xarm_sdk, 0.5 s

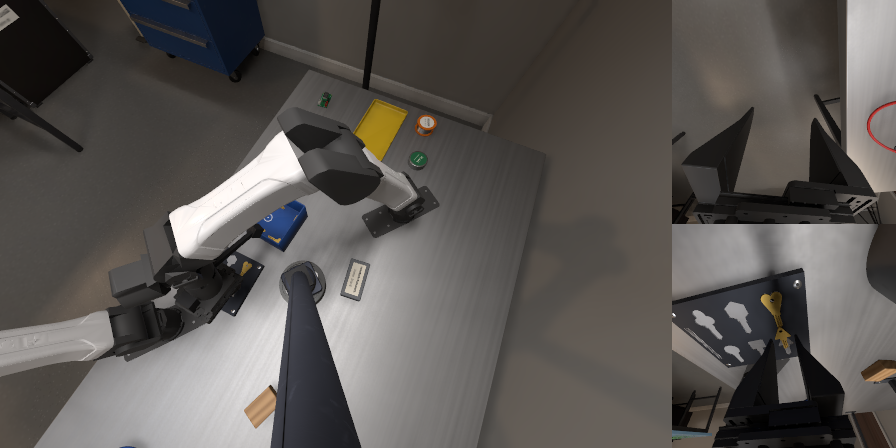R 72 137 33, -15 20 -97, -81 -59 0, 28. L 69 629 107, 5 -3 -100, -98 -18 -5, 75. Camera -110 -25 619, 32 -16 -93, -45 -89 0
right.set_servo_cartesian([71.6, 137.3, 32.9, 179.9, 14.4, -53.9])
right.set_gripper_position(313)
left.set_servo_cartesian([69.2, 629.4, 106.6, -177.3, -2.0, -79.8])
left.set_gripper_position(850)

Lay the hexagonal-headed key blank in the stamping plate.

right.set_servo_cartesian([94.3, 107.2, 84.4, 175.2, 7.2, -81.8])
right.set_gripper_position(0)
left.set_servo_cartesian([69.4, 629.4, 106.6, -177.3, -2.0, -79.9])
